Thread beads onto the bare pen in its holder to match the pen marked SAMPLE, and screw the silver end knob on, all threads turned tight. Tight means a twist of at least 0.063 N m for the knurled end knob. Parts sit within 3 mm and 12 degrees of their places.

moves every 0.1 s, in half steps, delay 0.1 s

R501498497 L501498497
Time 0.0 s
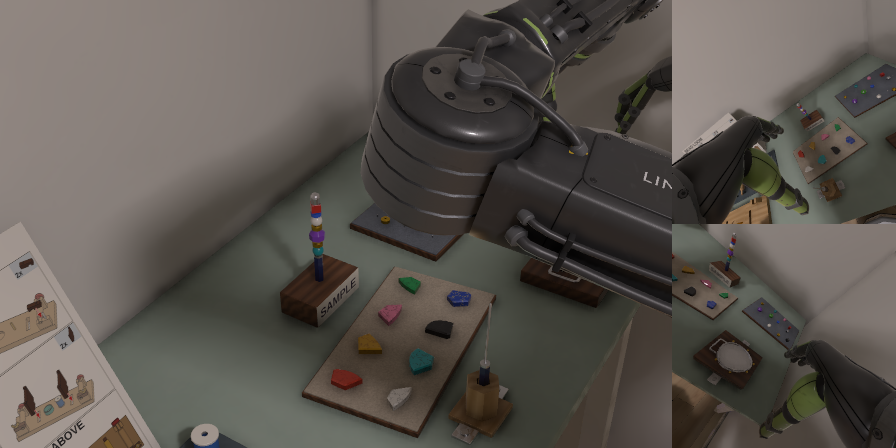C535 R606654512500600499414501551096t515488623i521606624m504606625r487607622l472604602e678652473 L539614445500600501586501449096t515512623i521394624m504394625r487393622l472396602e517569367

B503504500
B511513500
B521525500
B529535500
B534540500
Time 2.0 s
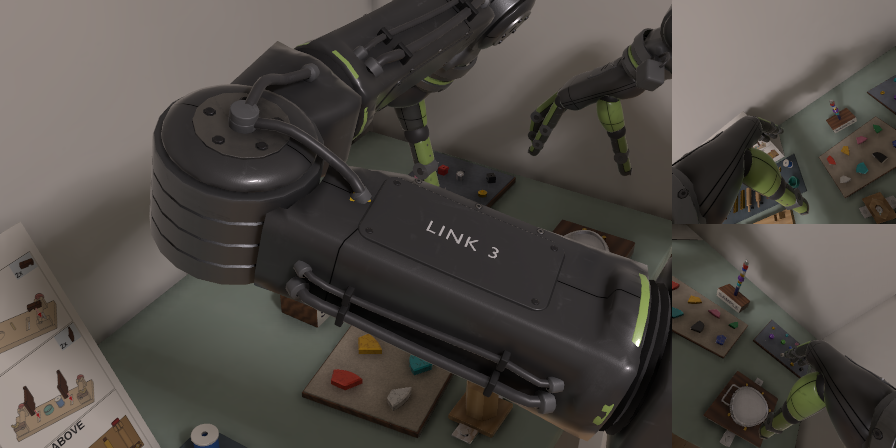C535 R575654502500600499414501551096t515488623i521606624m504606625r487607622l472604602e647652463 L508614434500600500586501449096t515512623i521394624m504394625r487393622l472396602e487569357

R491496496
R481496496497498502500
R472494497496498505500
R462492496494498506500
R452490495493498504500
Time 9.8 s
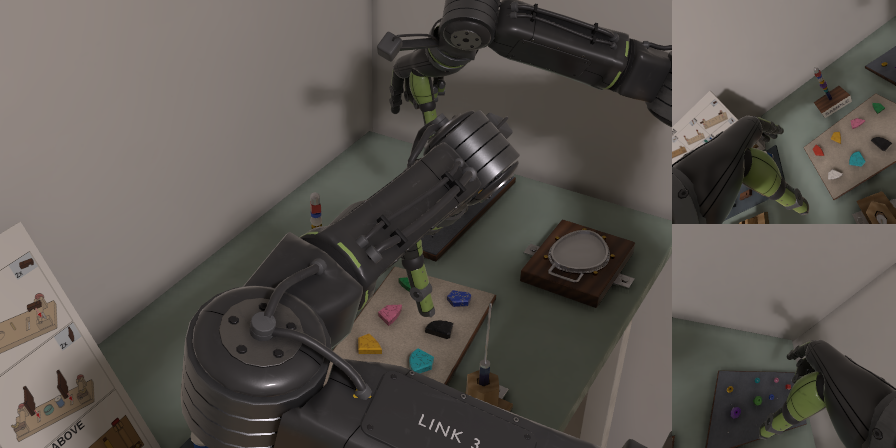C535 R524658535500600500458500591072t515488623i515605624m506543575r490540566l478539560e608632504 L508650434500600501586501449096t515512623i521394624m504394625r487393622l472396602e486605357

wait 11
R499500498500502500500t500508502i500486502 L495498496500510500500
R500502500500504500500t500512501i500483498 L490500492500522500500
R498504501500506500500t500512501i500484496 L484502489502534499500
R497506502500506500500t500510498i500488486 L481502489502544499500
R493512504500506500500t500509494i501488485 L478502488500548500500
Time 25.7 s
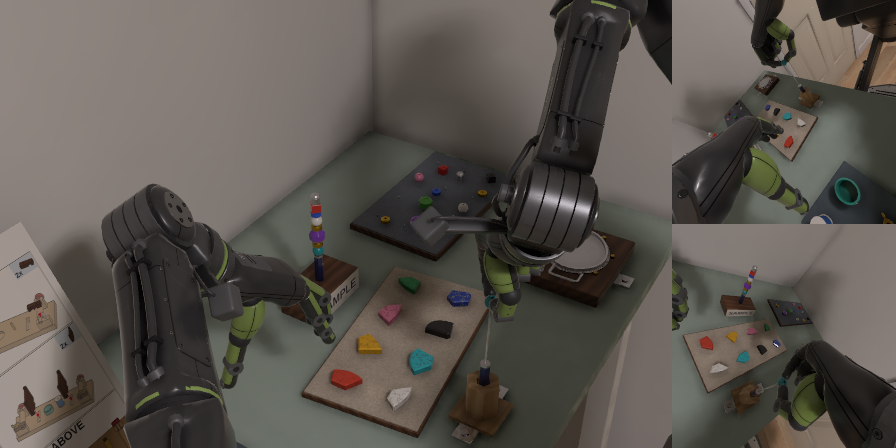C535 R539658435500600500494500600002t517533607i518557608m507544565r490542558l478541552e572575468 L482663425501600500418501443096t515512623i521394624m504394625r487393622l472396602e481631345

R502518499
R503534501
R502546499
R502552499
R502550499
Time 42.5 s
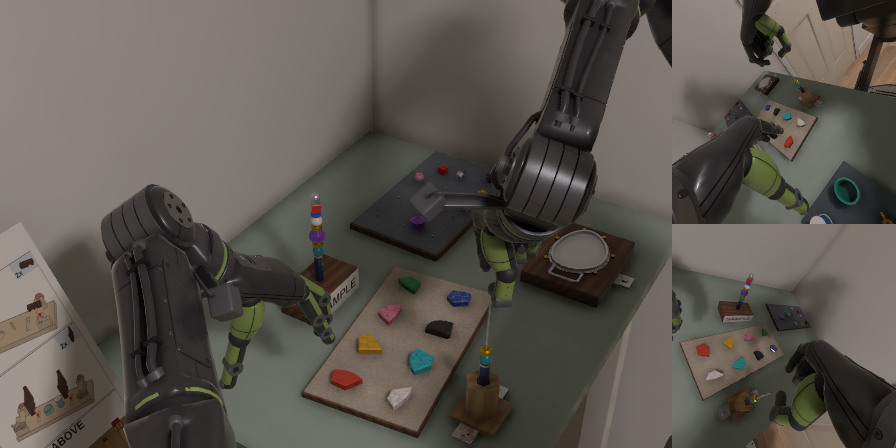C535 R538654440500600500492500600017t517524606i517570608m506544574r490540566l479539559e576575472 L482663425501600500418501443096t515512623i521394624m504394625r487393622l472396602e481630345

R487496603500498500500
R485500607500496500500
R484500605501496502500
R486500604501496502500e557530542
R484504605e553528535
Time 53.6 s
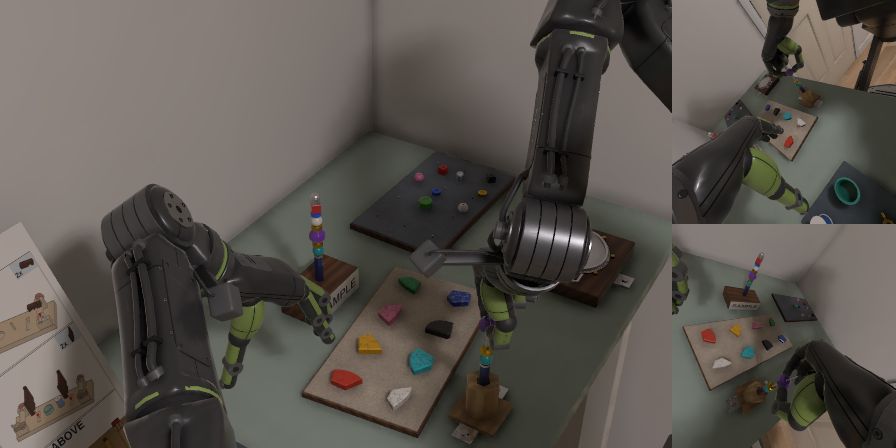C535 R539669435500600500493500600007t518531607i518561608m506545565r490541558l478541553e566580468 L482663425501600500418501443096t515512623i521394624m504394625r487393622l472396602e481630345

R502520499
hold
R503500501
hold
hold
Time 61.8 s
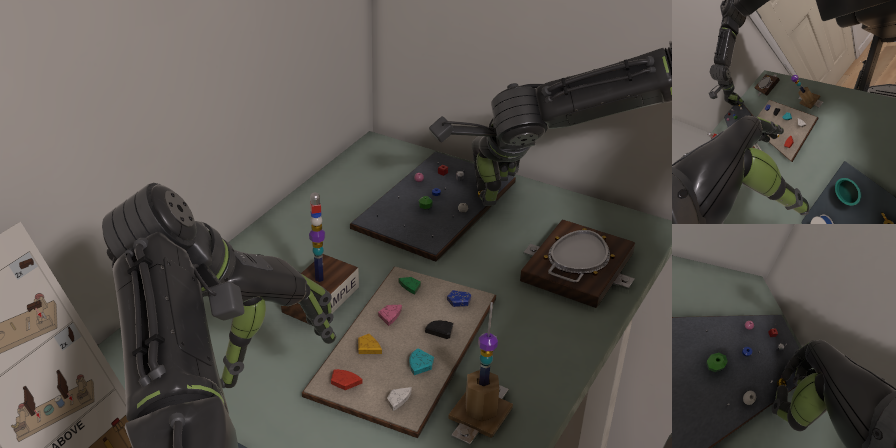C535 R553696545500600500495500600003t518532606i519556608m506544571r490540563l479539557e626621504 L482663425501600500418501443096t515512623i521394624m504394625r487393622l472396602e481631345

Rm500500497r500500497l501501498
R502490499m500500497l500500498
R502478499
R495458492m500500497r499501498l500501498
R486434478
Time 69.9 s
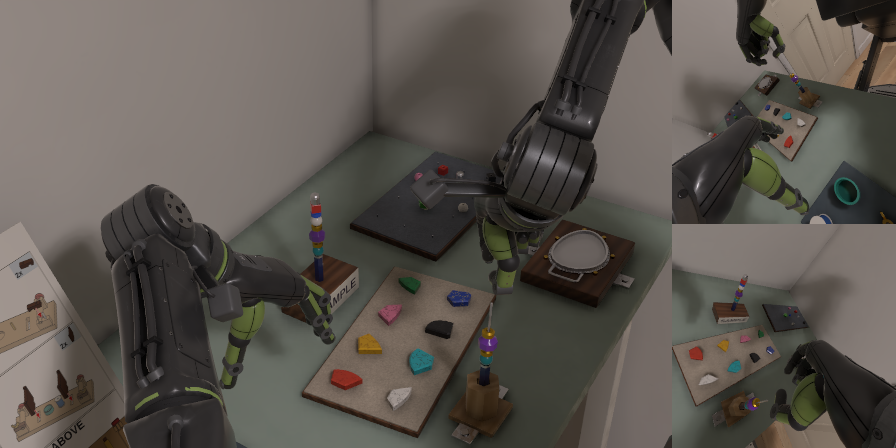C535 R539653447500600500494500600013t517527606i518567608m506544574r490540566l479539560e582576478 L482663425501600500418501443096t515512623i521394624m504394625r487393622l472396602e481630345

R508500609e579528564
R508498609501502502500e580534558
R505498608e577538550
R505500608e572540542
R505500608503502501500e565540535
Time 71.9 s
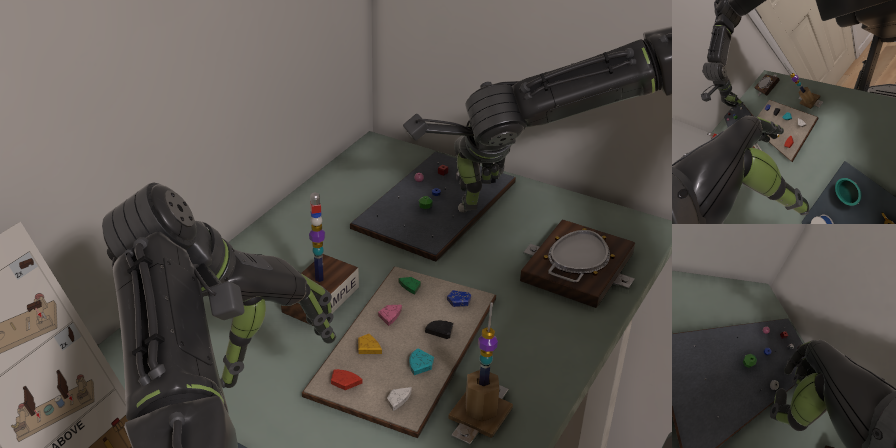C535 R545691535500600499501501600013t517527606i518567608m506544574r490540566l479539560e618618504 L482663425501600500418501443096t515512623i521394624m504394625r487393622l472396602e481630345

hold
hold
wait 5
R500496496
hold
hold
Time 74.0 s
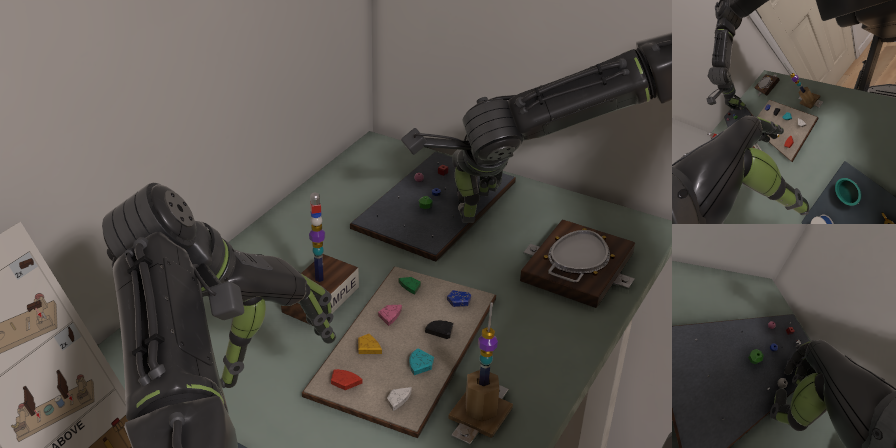C535 R544696534500600500501500600013t517527606i518567608m506544574r490540566l479539560e617620505 L482663425501600500418501443096t515512623i521394624m504394625r487393622l472396602e481630345

hold
Rt500505500i500495500
hold
Ri500495500
Ri500495500
Rt500501500i501495500
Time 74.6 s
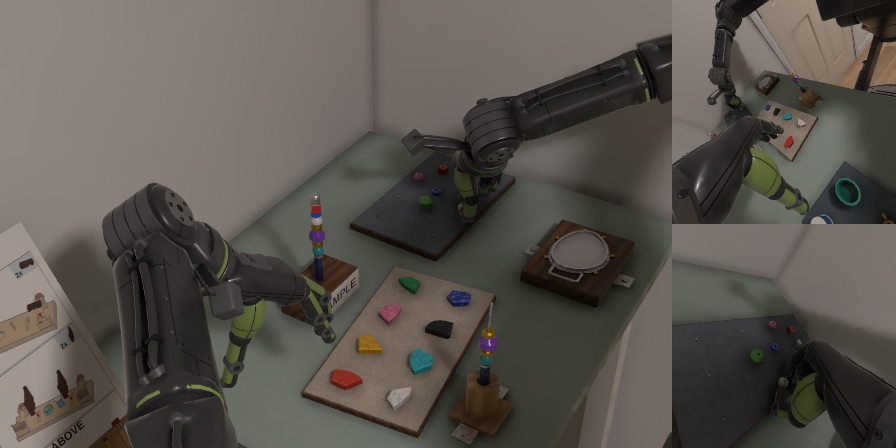C535 R544696534500600500501500600006t517532607i518562608m506544574r490540566l479539560e617620505 L482663425501600500418501443096t515512623i521394624m504394625r487393622l472396602e481630345

Rt500501500i501495500
Ri500499500
Rt500501499i500498499r500501499l500500499
Rt500502498i500497498m500500497r500500497l500500497
Rl501500497
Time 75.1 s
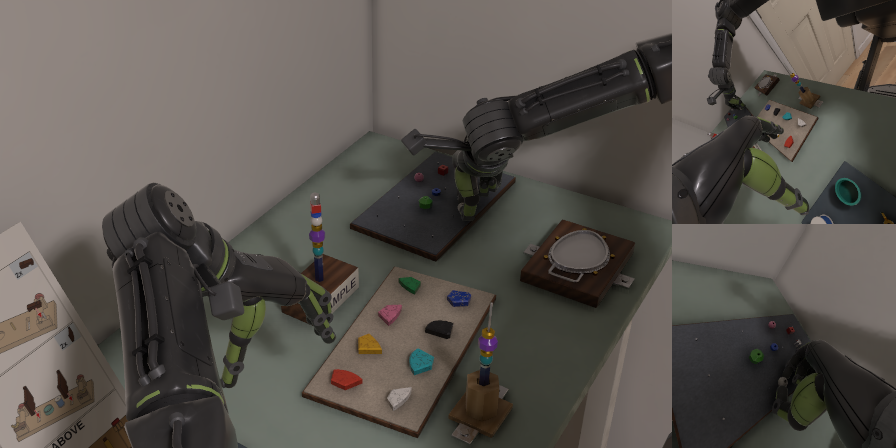C535 R544696534500600500501500600004t517532607i518559608m506544574r490540566l479539560e617620504 L482663425501600500418501443096t515512623i521394624m504394625r487393622l472396602e481630345

Rt501503498i501496498m500500497r500500497
Rt501503499m500500497r500500497l501501497
Ri501496498m500500497r500500497
R501496497m500500497r500500497
R501484497t500503499m500500497l500500498
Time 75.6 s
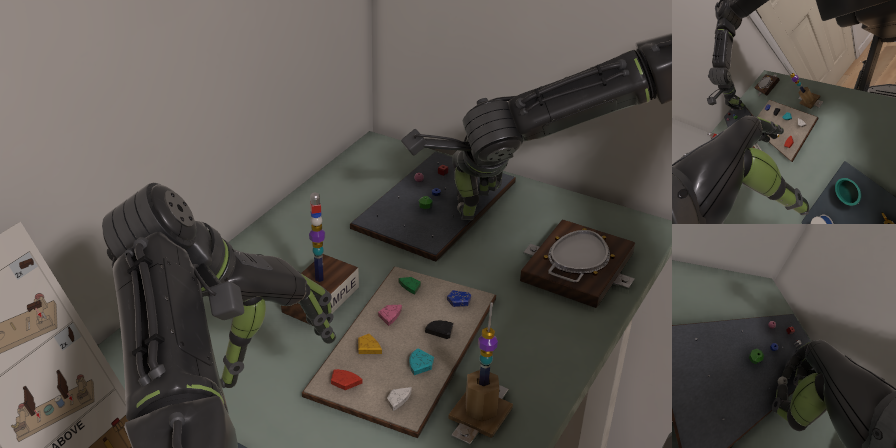C535 R544696534500600500501500600002t518533606i519558608m506544569r490540561l479540555e617620504 L482663425501600500418501443096t515512623i521394624m504394625r487393622l472396602e481630345

R501470494m500500497r500501498
R501446483
R500428467502498499500m500501498l500501499
R499418446r499501499e510470496
R497418433500498500500e504466495
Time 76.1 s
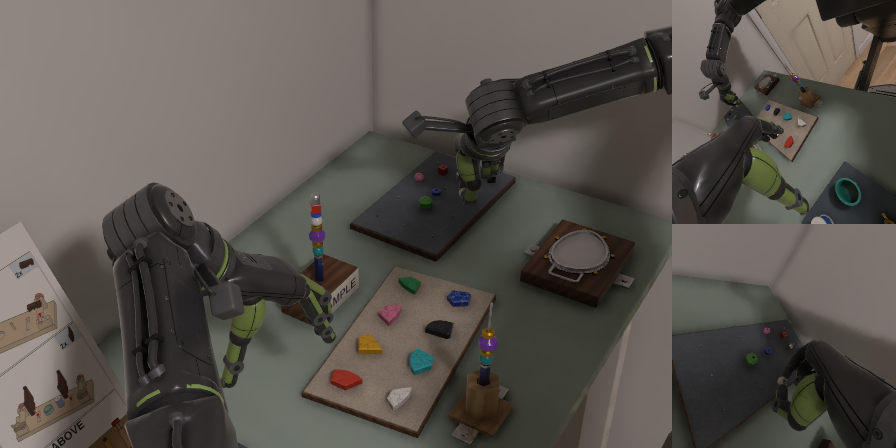C535 R544684530500600500500500600003t518533606i519558608m507544565r491541559l479540553e620615504 L482663425501600500418501443096t515512623i521394624m504394625r487393622l472396602e481630345

R498418426
R497422421499498498500
R496424419499496498500
R497426417
R498434411
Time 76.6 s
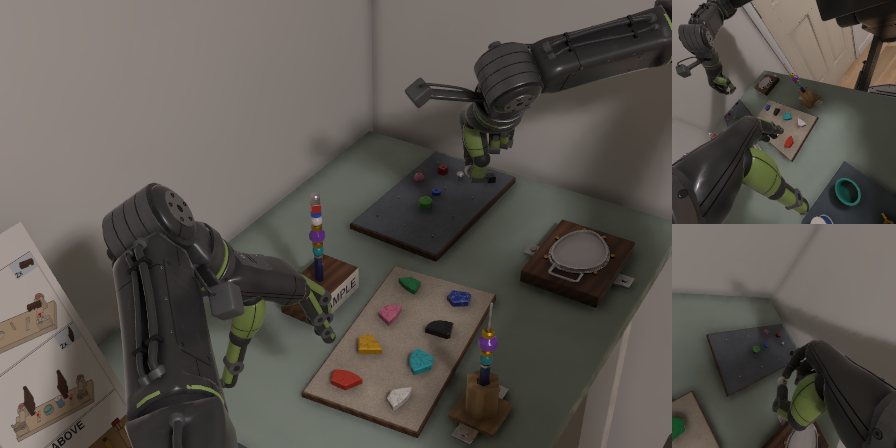C535 R543665512500600500498500600003t518533606i519558608m506545564r490541558l479541553e619609503 L482663425501600500418501443096t515512623i521394624m504394625r487393622l472396602e481631345

R497446402499498498500e462458489
R495462396e453454485
R495476392499498498500e444440476
R495488389e439428463
R497494388500498500500e431432456
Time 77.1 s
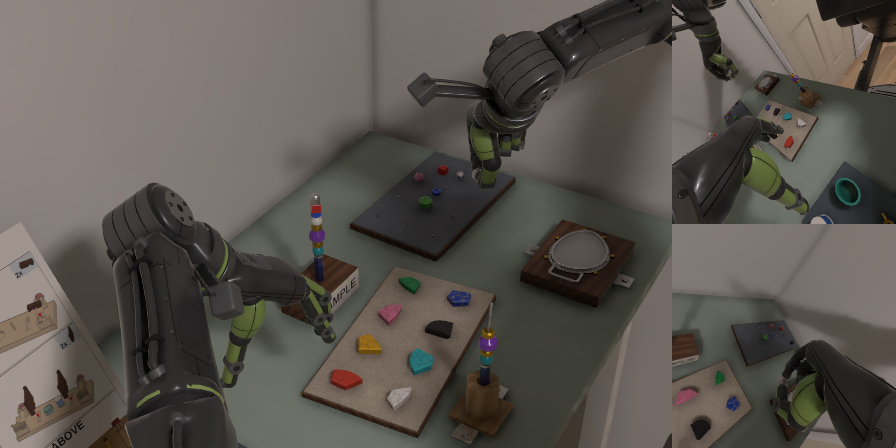C535 R541652486500600500497500600003t518533606i519558608m506545564r490541558l479541553e608597499 L482663425501600500418501443096t515512623i521394624m504394625r487393622l472396602e481630345

R497498388e429432448
R495500389497498499500e425440441
R495500389e422452438
R497500391499498498500e427448423
R498502397e432454420
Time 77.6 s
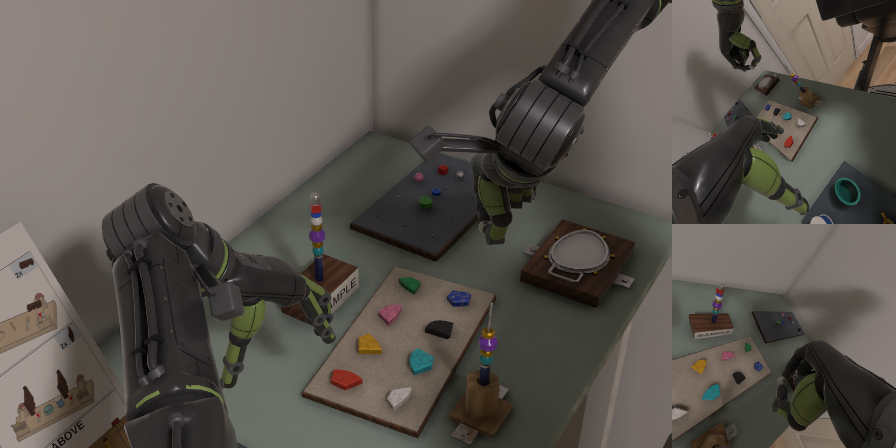C535 R540652454500600501495499600003t518533606i519558608m506545564r490541558l479541553e585577480 L482663425501600500418501443096t515512623i521394624m504394625r487393622l472396602e481630345

R498506408497498499500e440472432
R498506435
R500504462
R501502483
R500500493
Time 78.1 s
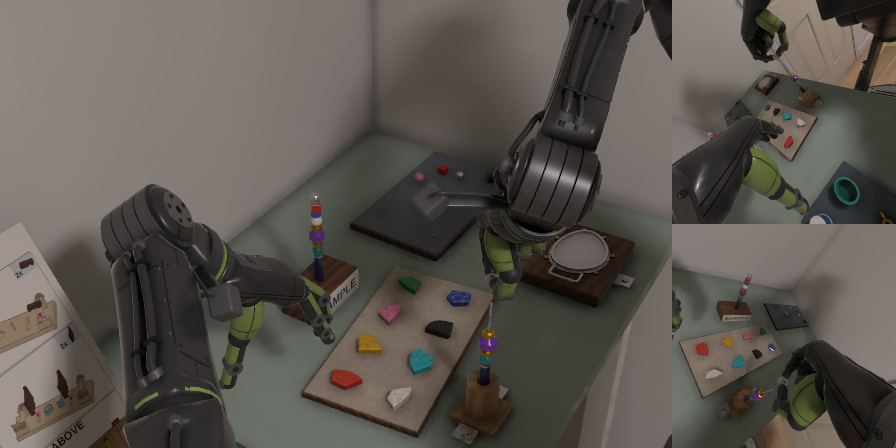C535 R539653436500600500494500600003t518533606i519558608m506545564r490541558l479541553e575573469 L482663425501600500418501443096t515512623i521394624m504394625r487393622l472396602e481630345

R502500496500498500500
hold
R502498499
hold
hold
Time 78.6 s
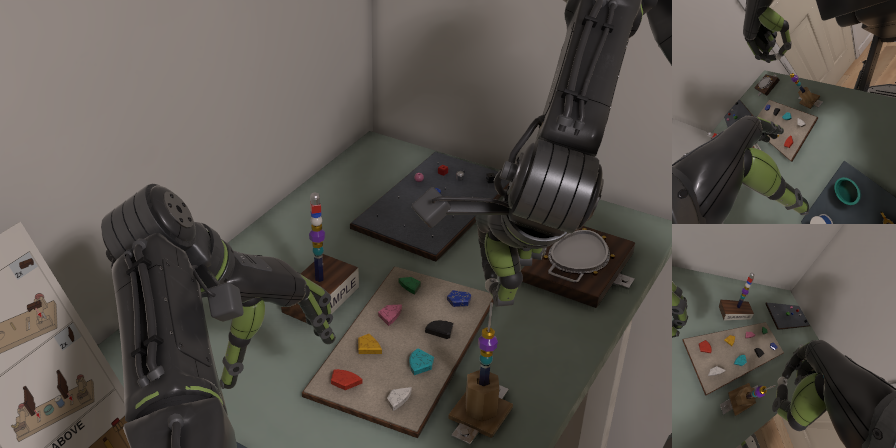C535 R539653435500600500493500600003t518533606i519558608m506545564r490541558l479541553e575573469 L482663425501600500418501443096t515512623i521394624m504394625r487393622l472396602e481630345

hold
R502498499
hold
R503500501
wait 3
R502502496
R501508494
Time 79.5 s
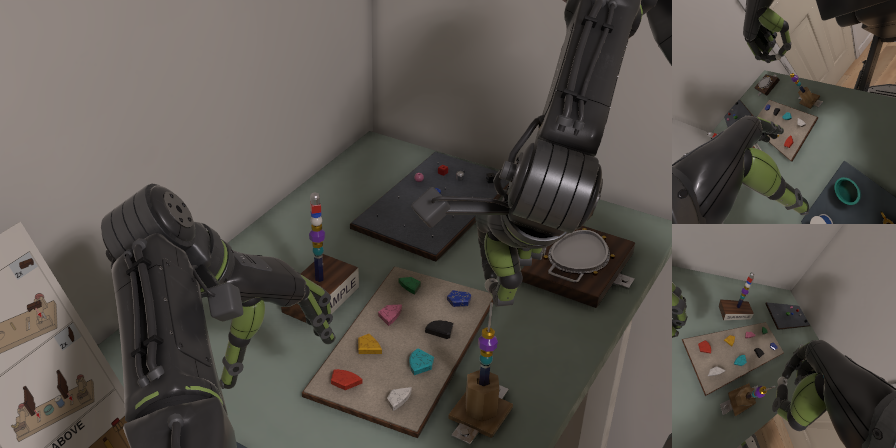C535 R539654435500600500493500600003t518533606i519558608m506545564r490541558l479541553e574573469 L482663425501600500418501443096t515512623i521394624m504394625r487393622l472396602e481630345

R502512496
R502514499
R502512499
R502508499
R502506499
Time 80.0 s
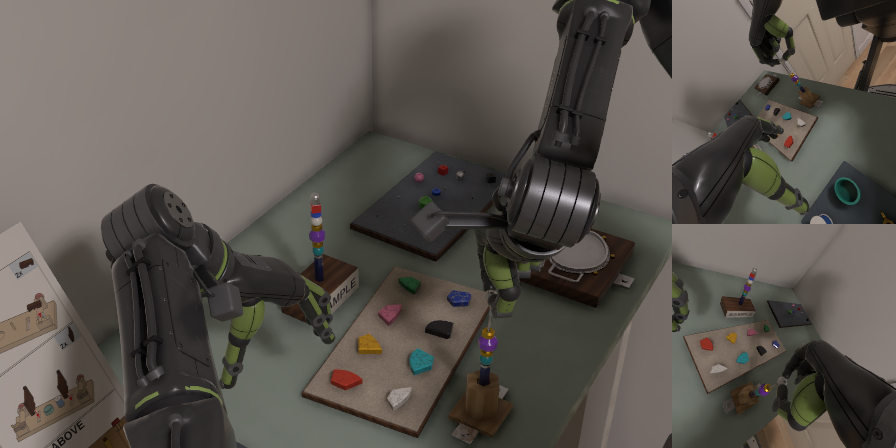C535 R539657435500600500493500600003t518533606i519558608m506545564r490541558l479541553e572574468 L482663425501600500418501443096t515512623i521394624m504394625r487393622l472396602e481630345

R502504499
R503502501
hold
hold
R502498499
R502500499
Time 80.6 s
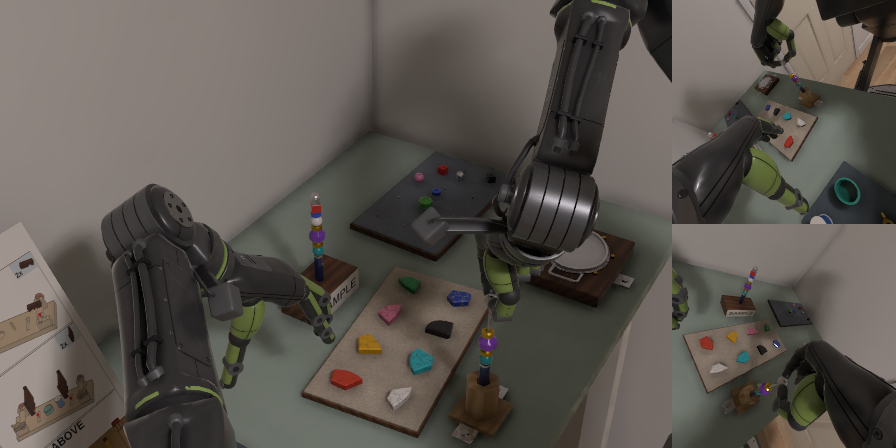C535 R539658435500600500493500600003t518533606i519558608m506545564r490541558l479541553e572575468 L482663425501600500418501443096t515512623i521394624m504394625r487393622l472396602e481630345

R502506499
R502514499
R502526499
R503534498
R504528500
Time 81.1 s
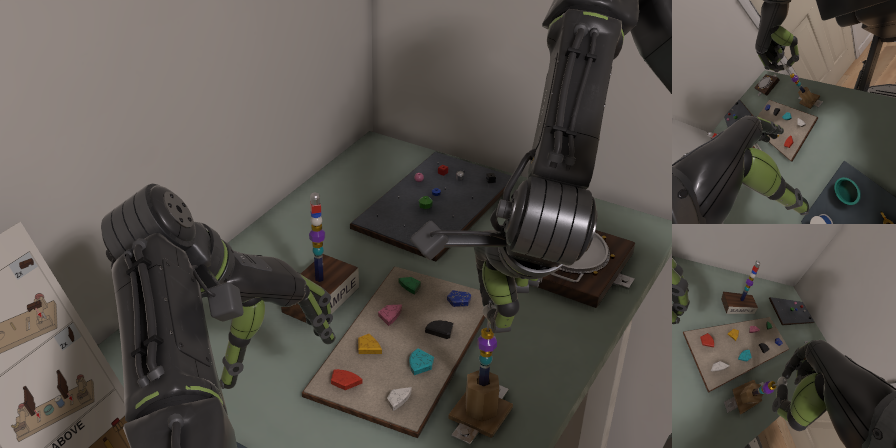C535 R539664435500600500493500600003t518533606i519558608m506545564r490541558l479541553e568577468 L482663425501600500418501443096t515512623i521394624m504394625r487393622l472396602e481630345

R503518501
R502508499
hold
hold
hold
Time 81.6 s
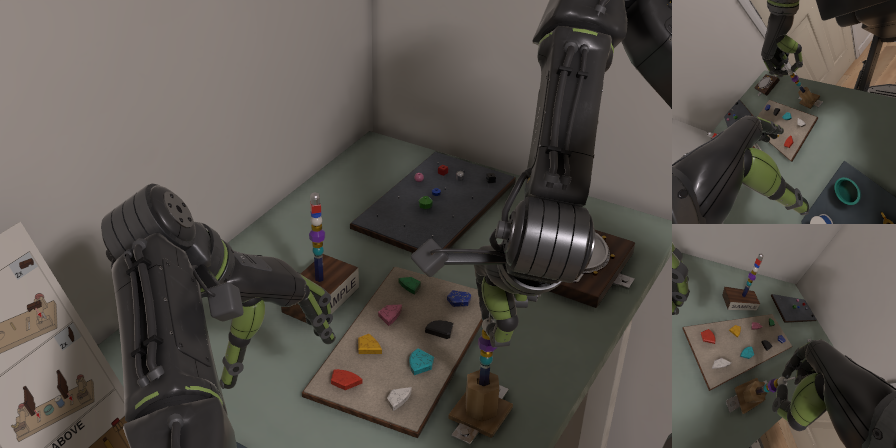C535 R539667435500600500493500600003t518533606i519558608m506545564r490541558l479541553e566579467 L482663425501600500418501443096t515512623i521394624m504394625r487393622l472396602e481630345

Rt500502499i500498500
Rt499500500i500499500
Rt500498500i500502500
Rt500495501i500504499
Rt500492500i499508499m500499502r500500502l500500502
Rt500494500i499508500m500499505r500500503l501498503
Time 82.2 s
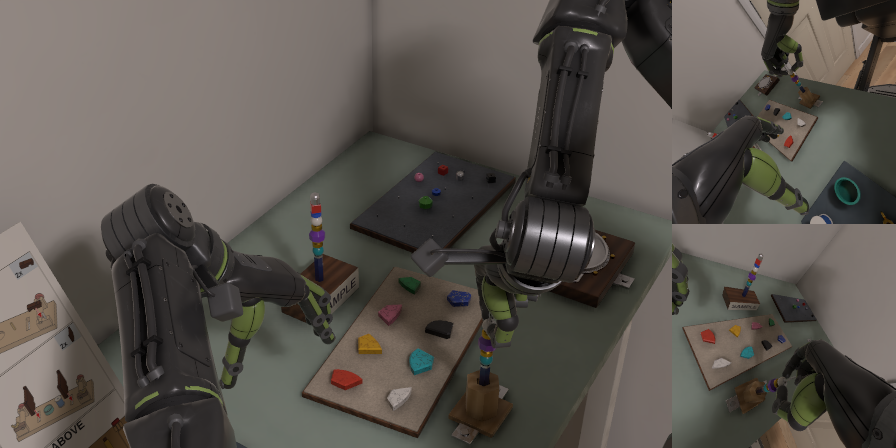C535 R539667435500600500493500600006t518531607i519560608m506545564r490541558l479541553e566579467 L482663425501600500418501443096t515512623i521394624m504394625r487393622l472396602e481630345

Rt500498499i499505500m500499507r500500504
Rm500500506r500500504l501498503
R503490501m500500505l500500502
R503478501r500500502l500500502
R502462499r500500502l500500502
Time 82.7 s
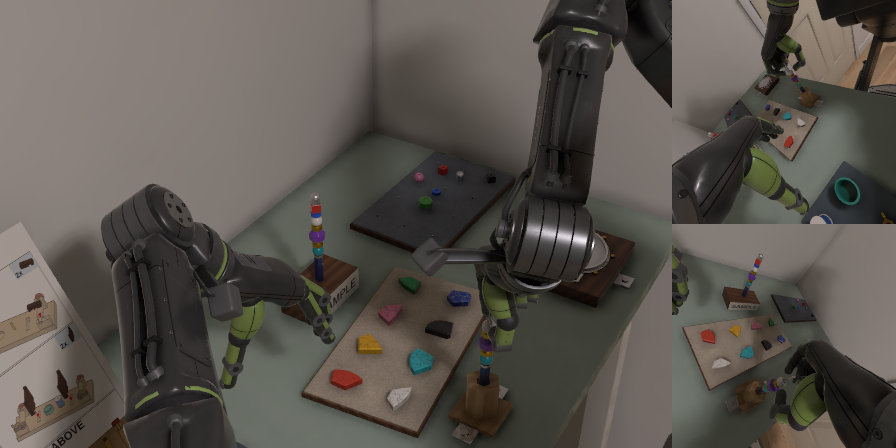C535 R539666435500600500493500600014t518527606i517567608m506544572r490541563l479538557e567578467 L482663425501600500418501443096t515512623i521394624m504394625r487393622l472396602e481630345

R502442499
R501442513r500500502
R500456538r500499501l500501501
R499474565
R496490590
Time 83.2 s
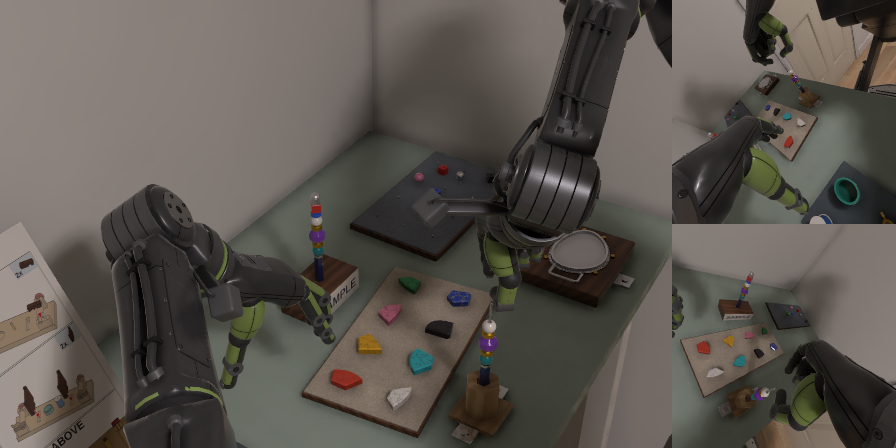C535 R539653440500600500493500600014t518527606i517567608m506544574r490540566l478539559e579574475 L482663425501600500418501443096t515512623i521394624m504394625r487393622l472396602e481630345

R497498606e571526566
R498500608e573530562
R497498606501500502500e572532554
R497498606e568534547
R495498608e564536540
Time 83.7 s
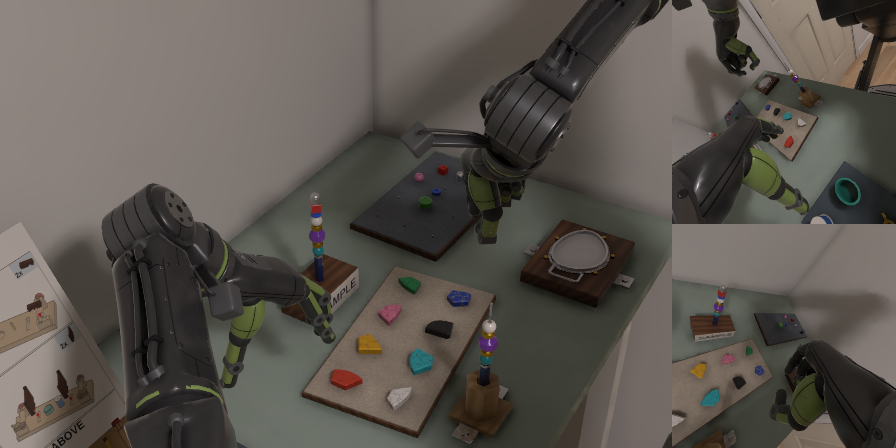C535 R538653469500600499493501600014t518527606i517567608m506544574r490540566l478539560e599583490 L482663425501600500418501443096t515512623i521394624m504394625r487393622l472396602e481630345

R493498609e555536534
R495498608501500502500e551534527
R495500608
R494508606e532548524
R494520606e522552524
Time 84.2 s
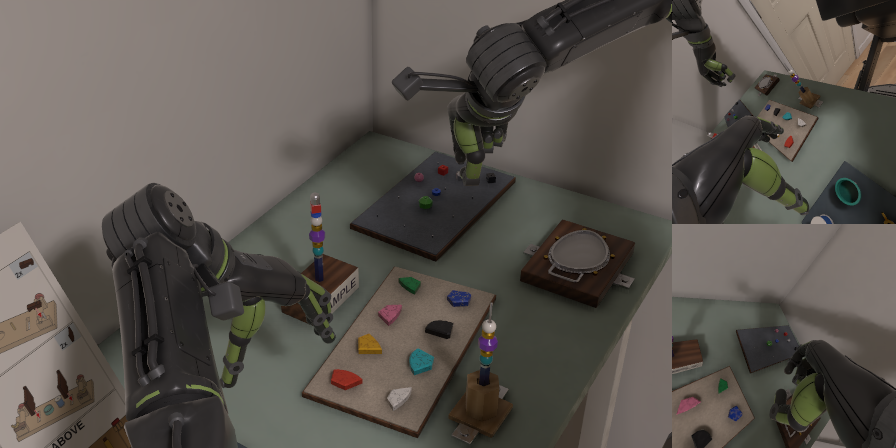C535 R537653499500600499493501600014t518527606i517567608m506544574r490540566l478539560e612594498 L482663425501600500418501443096t515512623i521394624m504394625r487393622l472396602e481631345

R494534601e517556523
R494546594e509550518
R494558587e502550515
R495566581e497550514
R496572579e492540510
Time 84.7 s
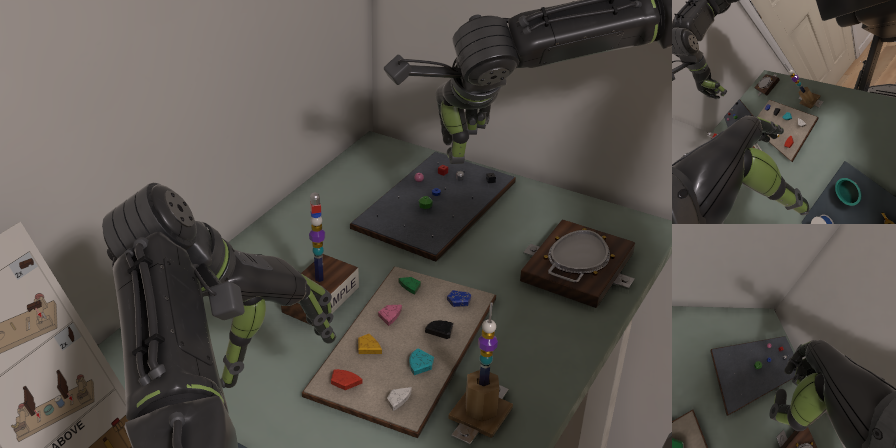C535 R536666526501600499493501600014t518527606i517567608m506544574r490540566l478539560e615607503 L482663425501600500418501443096t515512623i521394624m504394625r487393622l472396602e481630345

R495576574
R494574568
R496572560
R495560541
R497540521
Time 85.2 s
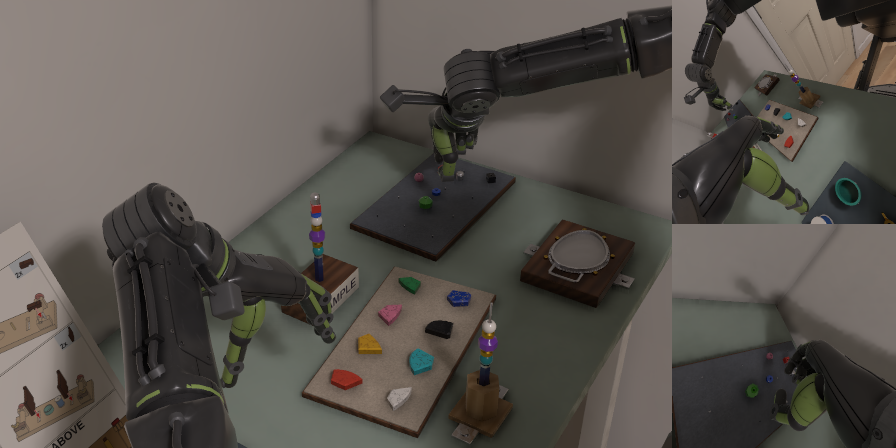C535 R536686545501600499493501600014t518527606i517567608m506544574r490540566l478539560e610616504 L482663425501600500418501443096t515512623i521394624m504394625r487393622l472396602e481630345

R496520505
R497508499
R499502498
hold
hold
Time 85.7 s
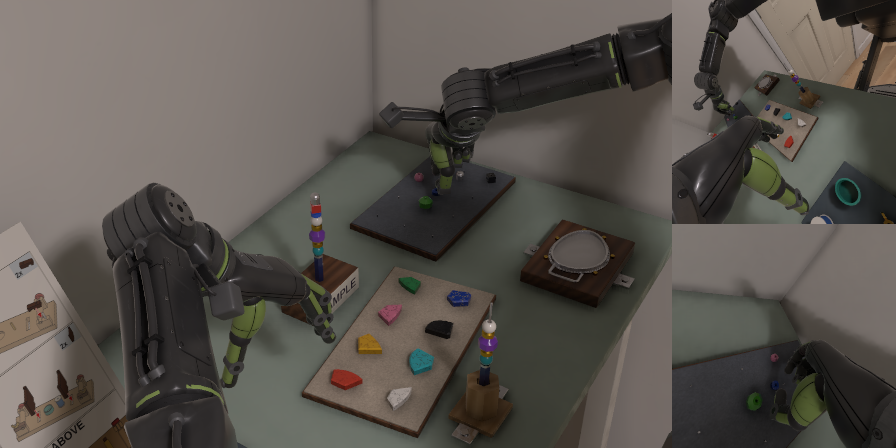C535 R535691547500600500493500600014t518527606i517567608m506544574r490540566l478539560e609617504 L482663425501600500418501443096t515512623i521394624m504394625r487393622l472396602e481630344

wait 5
R500496496
hold
hold
hold
R501504497
R500512496
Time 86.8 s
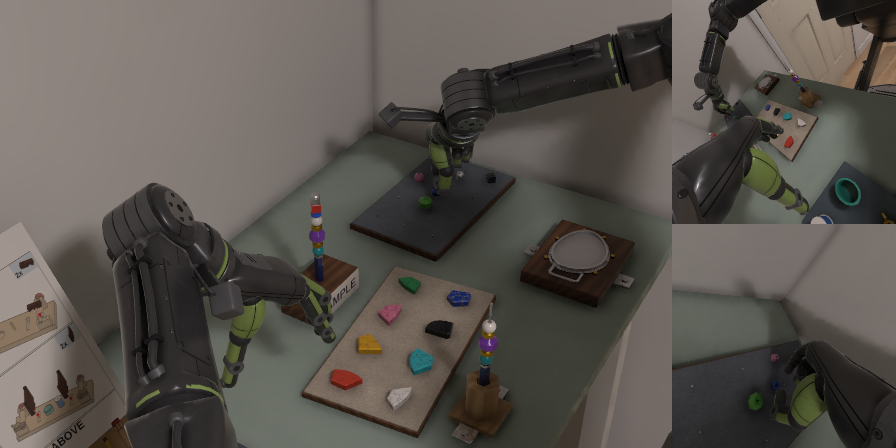C535 R535691547500600500493500600014t518527606i517567608m506544574r490540566l478539560e609617504 L482663425501600500418501443096t515512623i521394624m504394625r487393622l472396602e481630345

R500516496
R501516497
R501514497
R501508497
R502502499
